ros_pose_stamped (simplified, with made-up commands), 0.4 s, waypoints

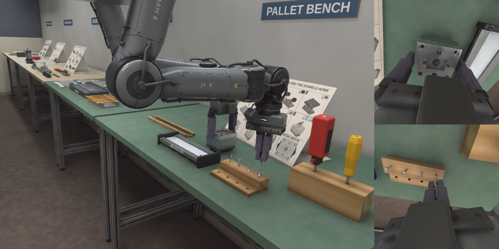R 301 -278 103, 0 0 -100, 39 -92 0, 8. L 404 -1 75, 0 0 -100, -100 -1 0, 92. Base. Camera -308 -756 408, 56 77 -29, 81 -58 4
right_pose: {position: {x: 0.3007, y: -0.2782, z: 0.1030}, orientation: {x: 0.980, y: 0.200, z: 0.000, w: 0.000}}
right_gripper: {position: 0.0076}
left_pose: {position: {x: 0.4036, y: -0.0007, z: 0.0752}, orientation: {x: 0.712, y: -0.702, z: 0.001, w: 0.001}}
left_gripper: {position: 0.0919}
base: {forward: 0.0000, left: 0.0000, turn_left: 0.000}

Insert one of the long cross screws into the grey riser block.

right_pose: {position: {x: 0.3005, y: -0.2782, z: 0.1157}, orientation: {x: 0.980, y: 0.200, z: -0.001, w: 0.000}}
right_gripper: {position: 0.0000}
base: {forward: -0.0001, left: 0.0000, turn_left: 0.000}
